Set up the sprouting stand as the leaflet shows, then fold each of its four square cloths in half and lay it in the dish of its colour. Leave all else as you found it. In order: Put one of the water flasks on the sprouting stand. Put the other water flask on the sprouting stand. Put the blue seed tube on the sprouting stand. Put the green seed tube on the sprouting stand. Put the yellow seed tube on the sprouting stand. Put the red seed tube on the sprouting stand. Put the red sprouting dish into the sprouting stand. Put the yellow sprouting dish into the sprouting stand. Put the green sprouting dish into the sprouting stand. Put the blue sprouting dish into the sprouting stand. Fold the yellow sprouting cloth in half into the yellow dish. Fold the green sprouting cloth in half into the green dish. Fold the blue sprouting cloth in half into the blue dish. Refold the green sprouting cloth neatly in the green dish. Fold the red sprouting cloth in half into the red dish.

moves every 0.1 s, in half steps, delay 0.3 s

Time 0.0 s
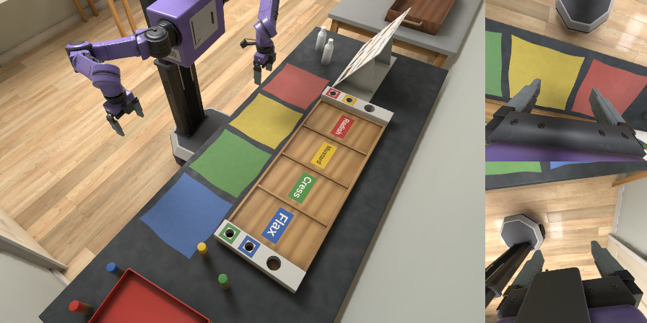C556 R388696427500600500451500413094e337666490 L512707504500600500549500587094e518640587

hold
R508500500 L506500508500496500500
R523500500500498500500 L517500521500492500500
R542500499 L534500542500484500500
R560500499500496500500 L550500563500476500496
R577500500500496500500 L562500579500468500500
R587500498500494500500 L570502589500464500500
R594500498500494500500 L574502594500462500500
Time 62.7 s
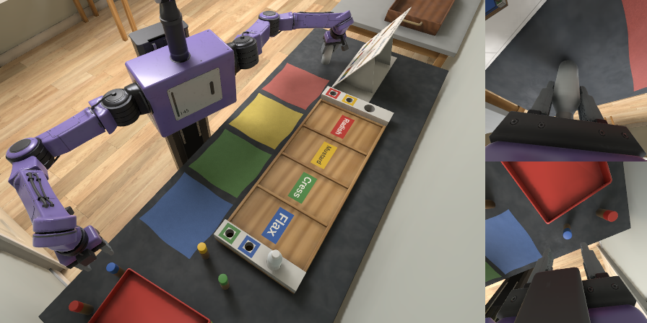C556 R392700307500600500424500435056e339664369 L599732582494594533402500482046e519677557

L491422479
L488422466
L485432448502506501500
L481448433502510501500
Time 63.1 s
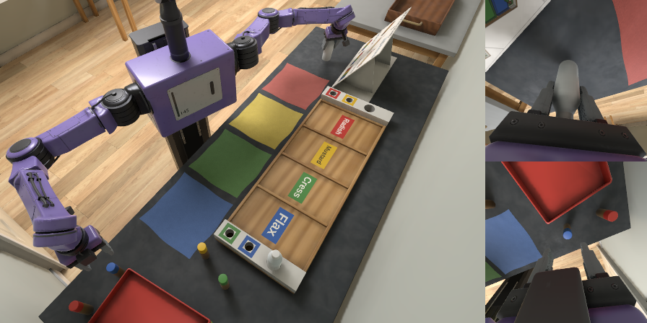C556 R392700307500600500424500435056e339664369 L599724581494594533402500482046e518674557

L477466422500514500500
L475480415499514502500
L474488410499514502500
L475492408499514502500
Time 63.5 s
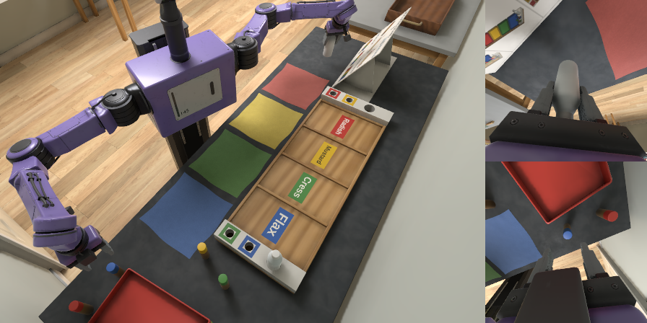C556 R392700307500600500424500435056e339664369 L596713573495594534401501485046e516670559

L475492406500514500500
L475492408500512500500
L475492408500512500500
L475494408498512501500
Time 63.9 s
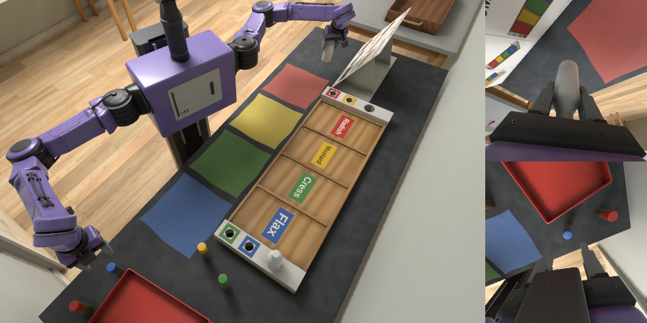C556 R392700307500600500424500435056e339664369 L592711559498594535400500493046e513668560

L479494408498514501500
L481494406498514501500
L486494405500516500500
L490494404500516500500
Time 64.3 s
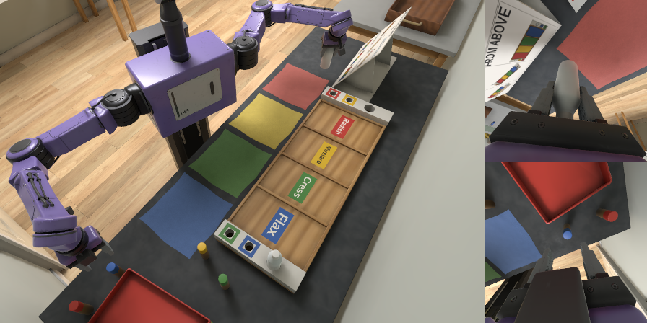C556 R392700307500600500424500435056e339664369 L588710544500594535400500500046e512667560

L494494405500518500500
L500492405500518500500
L506494406500520500500
L514494407500520500500
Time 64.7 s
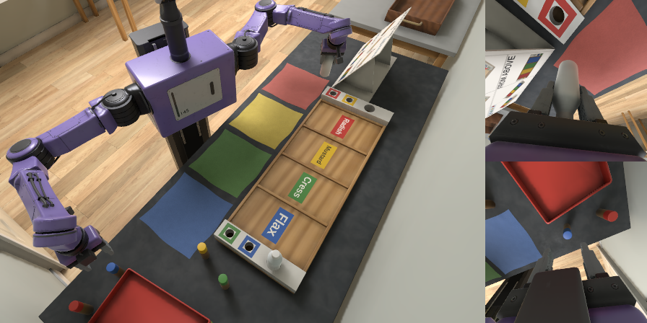C556 R392700307500600500424500435056e339664369 L586709529503594534400500509046e516666559

L522494409500522500500
L530494411498522499500
L538496413498524499500
L545496415498524499500
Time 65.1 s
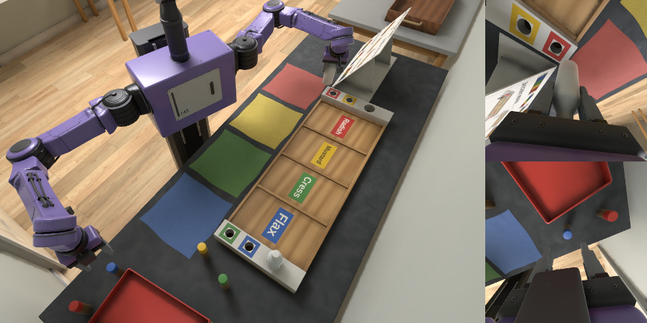C556 R392700307500600500424500435056e339664369 L587708514507594534402500520046e524665555

L553496419500526500500
L557496424500526500500
L564498430500526500500
L570498438500524500500
